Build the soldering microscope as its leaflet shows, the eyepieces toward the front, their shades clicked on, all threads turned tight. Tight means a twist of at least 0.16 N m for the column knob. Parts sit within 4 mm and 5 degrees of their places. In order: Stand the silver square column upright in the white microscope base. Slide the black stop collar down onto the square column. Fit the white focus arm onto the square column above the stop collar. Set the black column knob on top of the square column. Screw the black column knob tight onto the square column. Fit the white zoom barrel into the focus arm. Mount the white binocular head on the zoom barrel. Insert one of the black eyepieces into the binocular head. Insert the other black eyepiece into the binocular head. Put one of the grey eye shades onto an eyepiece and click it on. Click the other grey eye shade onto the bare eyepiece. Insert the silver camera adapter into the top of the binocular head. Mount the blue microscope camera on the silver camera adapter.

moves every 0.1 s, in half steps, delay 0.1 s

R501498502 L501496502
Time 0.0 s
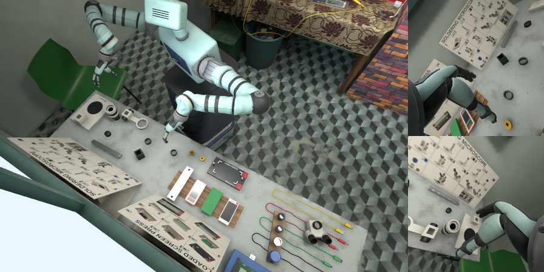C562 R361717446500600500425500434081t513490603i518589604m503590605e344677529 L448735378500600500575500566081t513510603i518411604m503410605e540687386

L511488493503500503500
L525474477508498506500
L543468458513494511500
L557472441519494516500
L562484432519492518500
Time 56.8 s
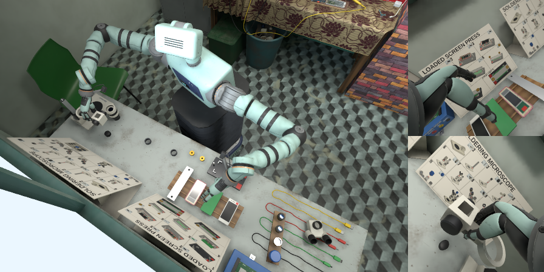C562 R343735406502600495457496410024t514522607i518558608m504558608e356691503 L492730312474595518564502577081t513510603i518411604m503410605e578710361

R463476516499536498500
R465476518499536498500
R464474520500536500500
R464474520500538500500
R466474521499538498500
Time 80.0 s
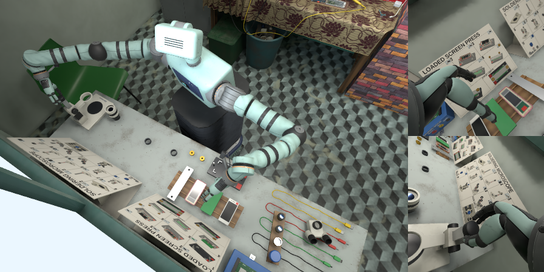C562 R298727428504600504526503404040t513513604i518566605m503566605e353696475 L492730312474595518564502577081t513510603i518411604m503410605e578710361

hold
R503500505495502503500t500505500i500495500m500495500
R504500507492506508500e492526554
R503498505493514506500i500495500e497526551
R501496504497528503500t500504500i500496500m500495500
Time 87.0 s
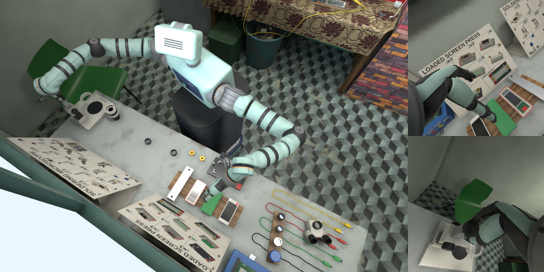C562 R298728428501600500437501577027t512519604i517559605m503559605e355688473 L492730312474595518564502577081t513510603i518411604m503410605e578710361

Rt502513497
Rt501510498i499493498m500497499
R502496501500492500500t500503500i499498500m500499500
R502496501500476500500t500499500i500501500m500501500
R501498504500444500500t500499500i500501500m500502500
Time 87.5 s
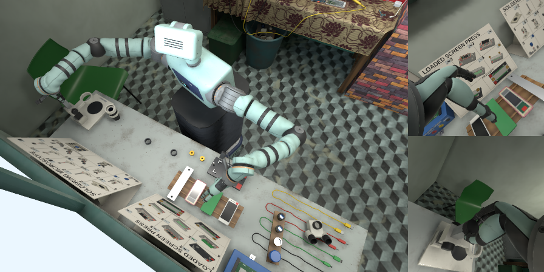C562 R299728428501600500433501574028t513519605i518560606m503559605e355688474 L492730312474595518564502577081t513510603i518411604m503410605e578710361

R501498504498414501500t500498500i500502500m500502500
R501498504498402501500t500497500i500502500m500503500
R501496504498398501500t500495500i500505500m500505500
R501496502498398501500m500505500
R501496502498398501500i500502500
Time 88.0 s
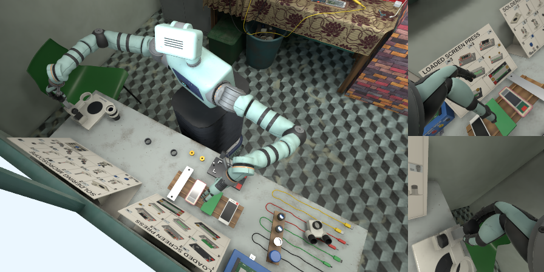C562 R299728428500600500400500499037t513515605i518565606m503563605e354692494 L492730312474595518564502577081t513510603i518411604m503410605e578710361

R501498504498398499500
R501498504498398499500
R499496502498398499500
R499496502498400499500
R499498502498400499500
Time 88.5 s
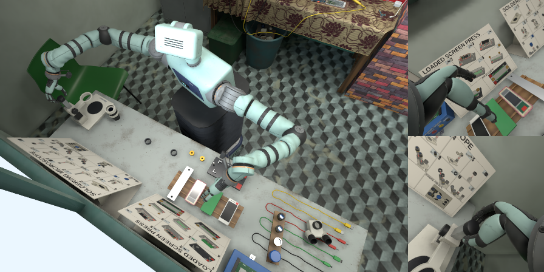C562 R299727428501600501446501416041t513513605i518566606m503566606e355696505 L492730312474595518564502577081t513510603i518411604m503410605e578710361

R500498500498402501500
R502498499498414501500
R502498501500428500500
R502496501500438500500
R504498501500460500500
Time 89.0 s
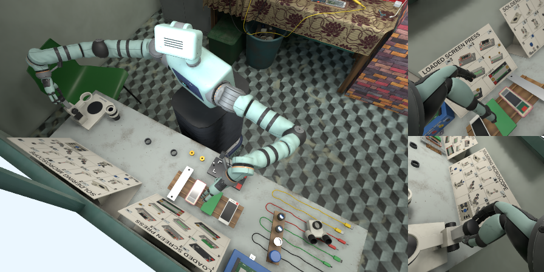C562 R298728428501600499524499403041t513513605i518566606m503566606e352701486 L492730312474595518564502577081t513510603i518411604m503410605e578710361

R506498500502484501500
hold
hold
hold
hold
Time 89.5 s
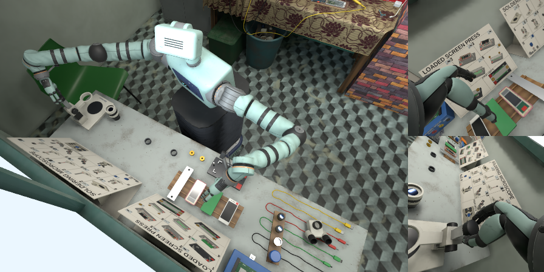C562 R298727428500600499536499407041t513513605i518566606m503566606e353697475 L492730312474595518564502577081t513510603i518411604m503410605e578710361

R504498501500502500500t500505500i500494499m500495500
R505498503500506500500t500506500
R503498503500514500500i500493500m500494500
R501496504500528500500t499505500m500495500e495524543
R501496504500558500500t500510498i500494499m500497499
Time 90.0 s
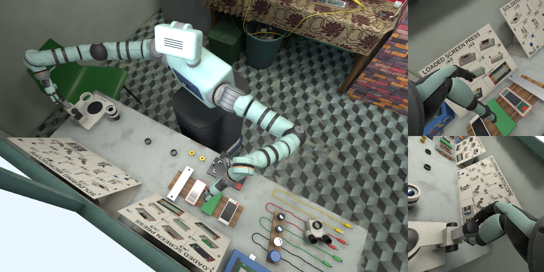C562 R298728428500600500528500404031t513517605i518560606m503561606e353699479 L492730312474595518564502577081t513510603i518411604m503410605e578710361

R503498503500586500500t503525492i499485495m500493497
R503498503500598500500t504531488i499480492m501491496
R503496503498600501500t504524492i499484495m501493498
R504496501498600501500t504522493m501492498
R504496499498600501500t504520494i499485496m500493498
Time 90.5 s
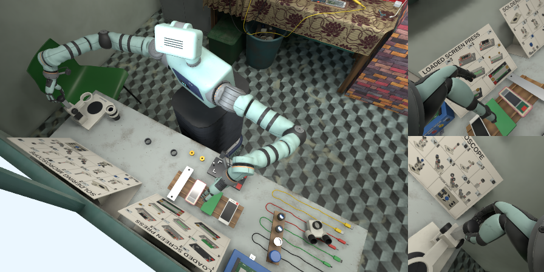C562 R298728429500600501447501415026t512520604i518559605m504559605e354701502 L492730312474595518564502577081t513510603i518411604m503410605e578710361

R502496499498600501500t504516496i499487497m500494499
R501496502498600501500t503512497i500490498m500496499
R501496502500600500500t503508498i500492498m500497499
R500498500502602499500t502506499i500494499m500498500
R500498500502602499500t502506499
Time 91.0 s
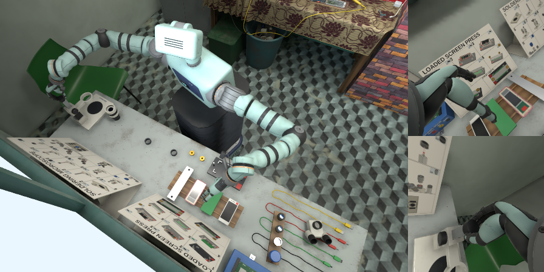C562 R299728428501600499400501495027t513519604i518560605m503559605e354696499 L492730312474595518564502577081t513510603i518411604m503410605e578710361

R502496499502600501500t502510498i499492498m500497499e497480410
R502496501502600501500t502514497i499489498m500496499
R501496502502594501500
R501494502502558501500t502515497
R502494501502520499500t502514497
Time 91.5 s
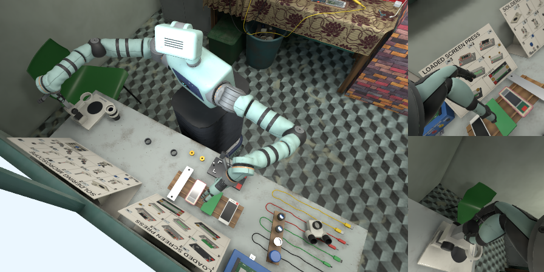C562 R298728428500600499434501575027t513519604i518559606m503558605e354691476 L492730312474595518564502577081t513510603i518411604m503410605e578710361

R503496503502504499500t502512498i499491498
Rt502510498i499492498m500497499
Rt502508498i500493498m500498499
R501496502t501506499i500495499m500499500
R501496502500490500500t500502500i500498500
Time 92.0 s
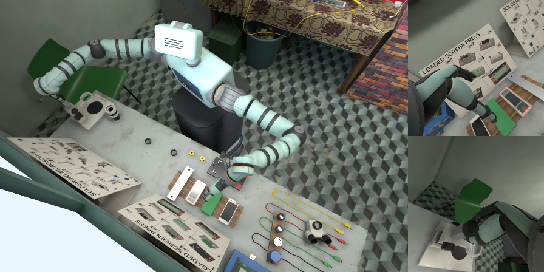C562 R299728428500600500437500577027t513519604i518560605m503558605e354690473 L492730312474595518564502577081t513510603i518411604m503410605e578710361

R502496501500476500500t499500500i500501500m500501500
R503498503498444501500t500499500i500501500m500501500
R501498504498414499500t500498500i500502500m500502500e492516579
R501496504500402500500t500497500i500502500m500503500
R501496504498398501500t500494500i500505500m500506500
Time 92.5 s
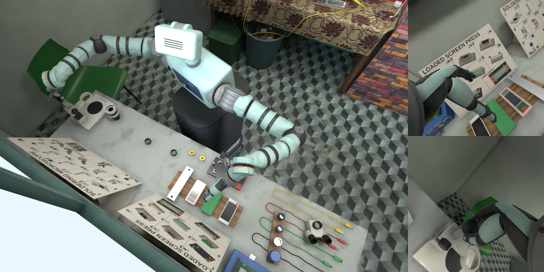C562 R299728428501600500407501537032t513517605i518562606m503560606e353692485 L492730312474595518564502577081t513510603i518411604m503410605e578711361

R501496502498398499500t499496500
R501496502498398501500i500502500
R501496504498398501500
R501498504498398499500
R499498502498398499500
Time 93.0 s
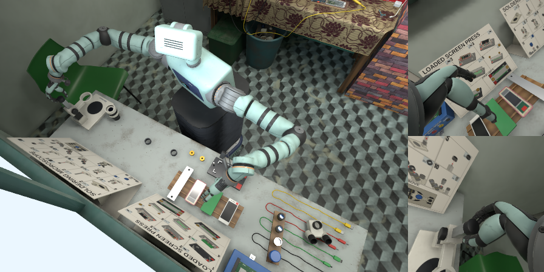C562 R299728428501600501418501443040t513513605i518566606m503565606e355696503 L492730312474595518564502577081t513510603i518411604m503410605e578711361

R499496502498398499500
R499498502498400499500
R500498500498402501500
R502498499498414501500
R502498501498428501500
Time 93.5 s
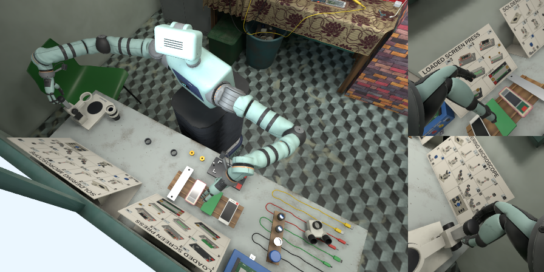C562 R298728428501600500498500400040t513513605i518566606m503565606e353702495 L492730312474595518564502577081t513510603i518411604m503410605e578711361

R501496502500438500500
R504496501502460501500
R508498500502484501500
hold
hold
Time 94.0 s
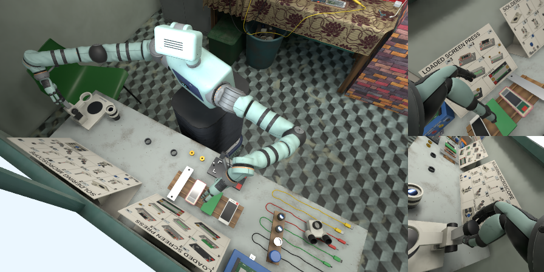C562 R298728428501600499537499407040t513513605i518566606m503566606e353699475 L492730312474595518564502577081t513510603i518411604m503410605e578711361

hold
hold
R502496501502504499500t500506500i500494500m501495500
R503496503500506500500
R503496503500514500500t500506500i500493500m500494500
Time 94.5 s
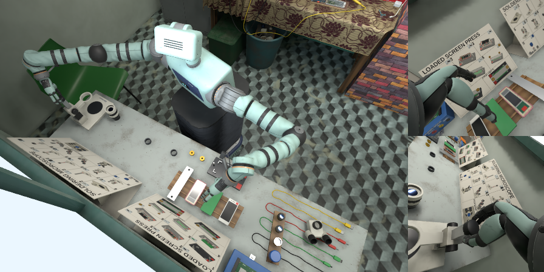C562 R298727428501600500535500406036t513515605i518563606m503563606e353698474 L492730312474595518564502577081t513510603i518411604m503410605e578711361

R503498503500528500500t500505499i500495499m500498499
R501498504500556500500t501515496i500490497m500496498e499514589
R503496503500584500500t503524493i499484495m500493498
R505496505498594501500t504524492i499484495m500493498
R505496503498596501500t504523493i499483495m500493498
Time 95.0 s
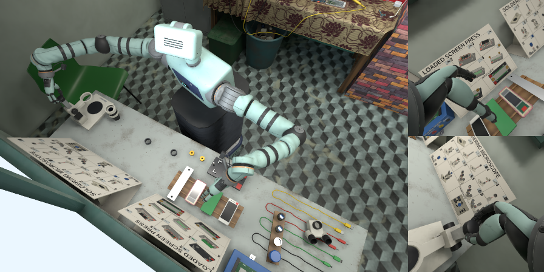C562 R298728428501600501484501401026t511520604i518559605m503559605e353701494 L492730312474595518564502577081t513510603i518411604m503410605e578710361

R502496499498596501500t504521493
R502496499498596501500t504519494i499485496m500494498
R502496501500596500500t504517496i499487497m500495499
R502496501500596500500t504514497i499489497m500496499
R500496500500598500500t504512498i499490498m501497500
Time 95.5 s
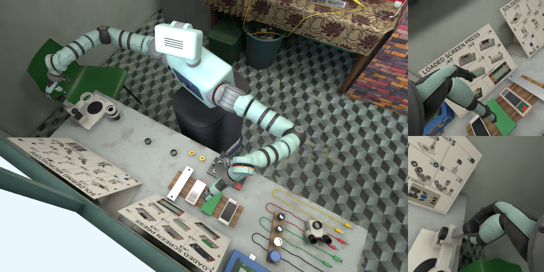C562 R299728428501600500412501453026t512520604i518559605m503558605e355695504 L492730312474595518564502577081t513510603i518411604m503410605e578710361

R500498500501598502500t504510498i499492498m501498499
R500498500502598501500t503508499i499493499m500499500
R500496500502598499500
R500496500502598499500
R502496501502590501500t502509498
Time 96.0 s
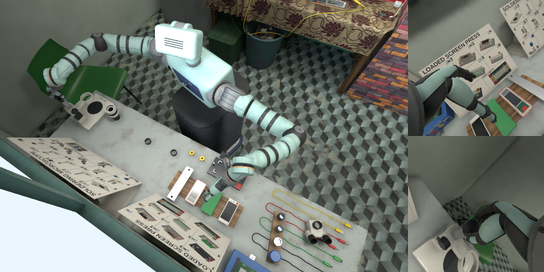C562 R298728428502600499410502543028t513519605i518560606m503559605e353693488 L492730312474595518564502577081t513510603i518411604m503410605e578710361

R502496501503554503500t502508498
R501496502502518501500t502507499i499494499
R501496504t502506499
Rt502508498i499493498
Rt501506499i500494499
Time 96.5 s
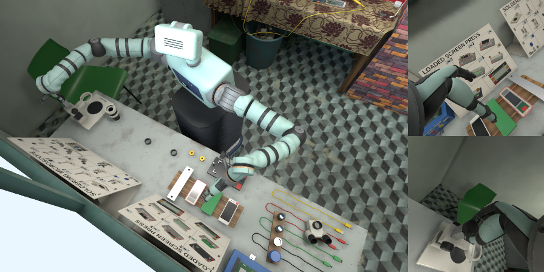C562 R298728428500600500429500570028t513519605i518560606m503559605e354690476 L492730312474595518564502577081t513510603i518411604m503410605e578710361

R502496501500492500500t500502500i500498500m500499500
R502496501500476500500t500499500i500501500m500501500
R501498504500446500500t500499500i500501500m500502500
R501498504498418501500t500498500i500502500m500503500
R501498504498406499500t500497500i500502500m500503500
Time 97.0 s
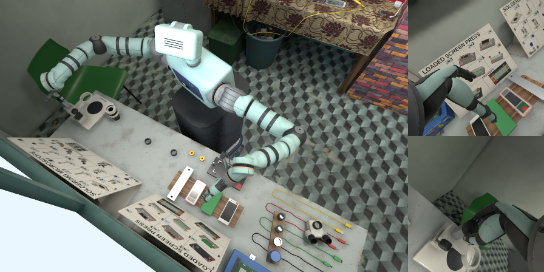C562 R299728428500600500415500553030t513517605i518561606m503559605e353692482 L492730312474595518564502577081t513510603i518411604m503410605e578710361

R501496504498402501500t500495500i500506500m500505500
R501496502498402501500i500504500
R501496502498402501500t500498500
R501498502498402499500
R499498504498402499500i500499499e503510520
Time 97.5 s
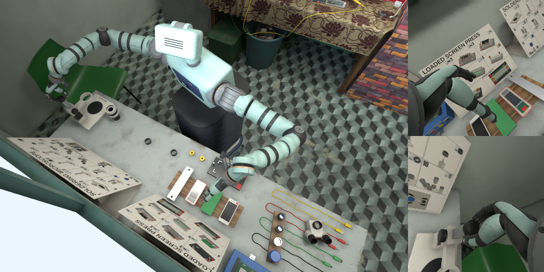C562 R299728428500600501411501455040t513513605i518566606m503565605e355696502 L492730312474595518564502577081t513510603i518411604m503410605e578710361

R499496504498402501500
R501496502498402501500
R500496500498404499500
R500498500498406499500
R501498502498416501500
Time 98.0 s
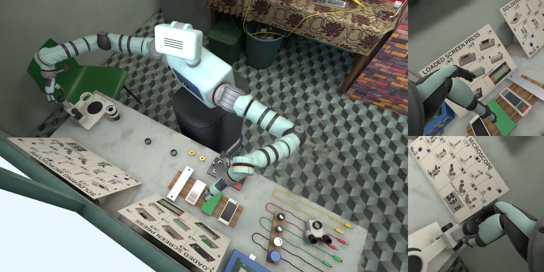C562 R298727428500600500483500401040t513513605i518565605m503566605e354701499 L492730312474595518564502577081t513510603i518411604m503410605e578710361

R502498501500430500500
R502498501502440499500
R504496501502462501500
hold
hold
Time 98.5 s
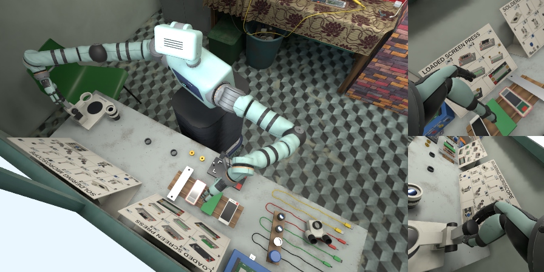C562 R298728428501600499536499407040t513513605i518565605m503566605e353698475 L492730312474595518564502577081t513510603i518411604m503410605e578710361

hold
R503498503500500500500
hold
Rt500503500i500498500m500498500
R503498503501502502500t500505500i500495500m500495500
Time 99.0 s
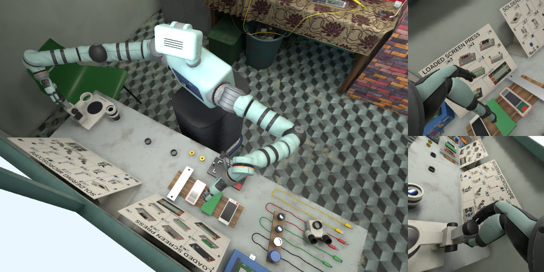C562 R298728428501600499536499407040t513513605i518565605m503566605e353698474 L492730312474595518564502577081t513510603i518411604m503410605e578711361

R503500503501506502500
R503500503501514502500t499505500i500496500m500495500
R503498503500524500500t499501500i500501500m501500500
R503498503500552500500t501514497i500492499m501496499
R503498503498582501500t503528490i499483495m501492497
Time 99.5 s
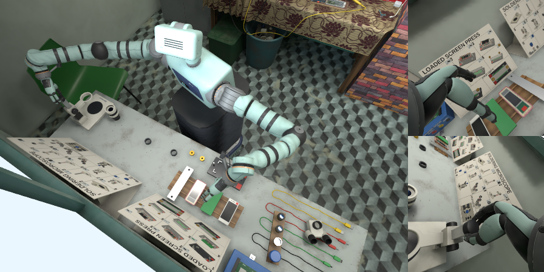C562 R298728428499600501520501402031t512518605i518562605m503560605e352701482 L492730312474595518564502577081t513510603i518411604m503410605e578711361

R503496503498594501500t505534485i499477492m500488496
R503496503498596499500t505529488i499480493m500490496
R502496501496596501500t505527490m500489497
R502496499498596501500t504523492i500483495m500491497
R502496499498596501500t504519495i500486497m500494499
